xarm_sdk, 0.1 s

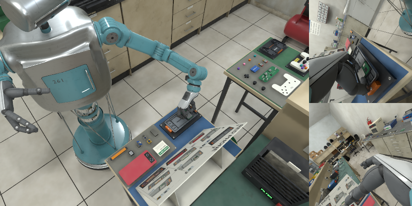R 449 -67 428, 47 85 -23, 84 -51 -19, 96, tips 15 -12 123, 21 106 124, 4 106 125. L 439 475 21, 38 13 -91, -29 96 1, 18, tips 17 -23 107, 17 -68 107, 6 -45 63. Base. Camera 907 107 930, -54 22 -81, 40 91 -2
right.set_servo_cartesian([448.6, -67.0, 428.1, -139.6, -72.6, 19.4])
right.set_gripper_position(850)
right.move_thumb(15.0, -12.0, 123.1)
right.move_index(21.2, 105.6, 124.3)
right.move_middle(4.0, 106.3, 125.3)
left.set_servo_cartesian([438.7, 475.0, 20.6, 179.2, 23.8, -163.2])
left.set_gripper_position(158)
left.move_thumb(17.4, -23.5, 107.0)
left.move_index(17.3, -67.9, 107.3)
left.move_middle(6.3, -44.7, 62.6)
base.move(0.0, 0.0, 0.0)

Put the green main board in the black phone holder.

right.set_servo_cartesian([448.7, -67.0, 428.1, -139.6, -72.6, 19.4])
left.set_servo_cartesian([438.8, 474.4, 20.7, 179.2, 23.8, -163.3])
left.set_gripper_position(185)
left.move_thumb(17.5, -22.2, 106.9)
left.move_index(17.3, -69.8, 107.7)
left.move_middle(6.3, -44.8, 62.6)
base.move(0.0, -0.1, 0.0)
